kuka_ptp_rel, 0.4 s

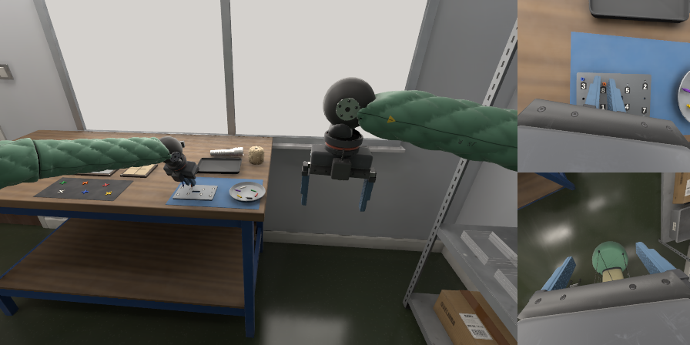R joints 96 36 -81 118 -81 99 -98, 639 -49 229, 0 0 -100, 0 -100 0, 110. L joints 96 54 -109 85 78 -50 34, 970 448 31, 50 -3 -87, -7 -100 0, 13. Torso joints 614. Camera 154 20 549, 87 17 -47, 19 -98 0

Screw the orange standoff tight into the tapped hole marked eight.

R: PTP_REL {A1 -0.21, A2 -0.01, A3 -0.15, A4 0.10, A5 -0.28, A6 -0.16, A7 0.04}
L: PTP_REL {A1 1.36, A2 -5.59, A3 -2.92, A4 -0.92, A5 -10.53, A6 -14.85, A7 41.48}
SET_torso({t1 3.6})
